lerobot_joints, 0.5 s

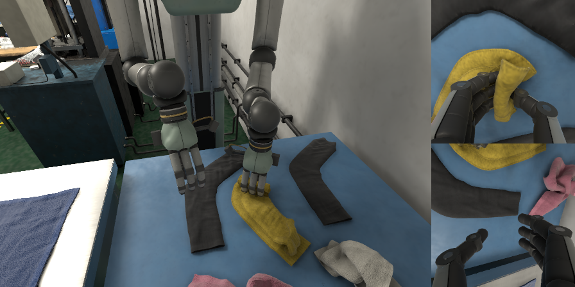R joints 1 2 -14 110 -9 -88 14, 525 -127 982, 37 6 -93, 92 14 37, 50, tips 0 -35 145, 23 32 146, 0 33 147, -23 33 146. L joints 6 -4 -24 86 18 -87 -29, 491 67 862, 9 -4 -100, -82 57 -9, 9, tips 0 14 144, 23 -12 146, 0 -13 146, -23 -10 145. Torso joints 936. Base. Camera 898 -130 1378, -77 15 -62, 21 98 -2
{"right_j1.pos": 0.7, "right_j2.pos": 2.0, "right_j3.pos": -14.1, "right_j4.pos": 110.1, "right_j5.pos": -8.8, "right_j6.pos": -88.5, "right_j7.pos": 14.4, "right_grip.pos": 39, "right_thumb_x.pos": 0.0, "right_thumb_y.pos": -34.5, "right_thumb_z.pos": 145.3, "right_index_x.pos": 23.0, "right_index_y.pos": 32.3, "right_index_z.pos": 146.3, "right_middle_x.pos": 0.0, "right_middle_y.pos": 32.8, "right_middle_z.pos": 146.6, "right_ring_x.pos": -23.0, "right_ring_y.pos": 33.3, "right_ring_z.pos": 146.4, "left_j1.pos": 6.0, "left_j2.pos": -3.6, "left_j3.pos": -24.1, "left_j4.pos": 85.7, "left_j5.pos": 18.2, "left_j6.pos": -86.9, "left_j7.pos": -28.5, "left_grip.pos": 7, "left_thumb_x.pos": 0.0, "left_thumb_y.pos": 14.4, "left_thumb_z.pos": 143.8, "left_index_x.pos": 23.0, "left_index_y.pos": -11.7, "left_index_z.pos": 145.6, "left_middle_x.pos": 0.0, "left_middle_y.pos": -12.6, "left_middle_z.pos": 145.9, "left_ring_x.pos": -23.0, "left_ring_y.pos": -10.2, "left_ring_z.pos": 145.4, "t1.pos": 935.8, "forward.pos": 0.0, "left.pos": 0.0, "turn_left.pos": 0.0}

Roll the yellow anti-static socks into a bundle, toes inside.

{"right_j1.pos": 0.6, "right_j2.pos": 2.1, "right_j3.pos": -14.2, "right_j4.pos": 110.3, "right_j5.pos": -8.8, "right_j6.pos": -88.5, "right_j7.pos": 14.5, "right_grip.pos": 40, "right_thumb_x.pos": 0.0, "right_thumb_y.pos": -35.0, "right_thumb_z.pos": 145.0, "right_index_x.pos": 23.0, "right_index_y.pos": 33.0, "right_index_z.pos": 146.2, "right_middle_x.pos": 0.0, "right_middle_y.pos": 33.0, "right_middle_z.pos": 146.4, "right_ring_x.pos": -23.0, "right_ring_y.pos": 33.4, "right_ring_z.pos": 146.3, "left_j1.pos": 13.7, "left_j2.pos": -5.1, "left_j3.pos": -25.6, "left_j4.pos": 76.4, "left_j5.pos": 18.1, "left_j6.pos": -95.3, "left_j7.pos": -26.8, "left_grip.pos": 0, "left_thumb_x.pos": 0.0, "left_thumb_y.pos": 1.8, "left_thumb_z.pos": 138.4, "left_index_x.pos": 23.0, "left_index_y.pos": -4.1, "left_index_z.pos": 143.5, "left_middle_x.pos": 0.0, "left_middle_y.pos": -4.7, "left_middle_z.pos": 143.9, "left_ring_x.pos": -23.0, "left_ring_y.pos": -3.7, "left_ring_z.pos": 143.0, "t1.pos": 935.9, "forward.pos": 0.2, "left.pos": 0.0, "turn_left.pos": 0.0}
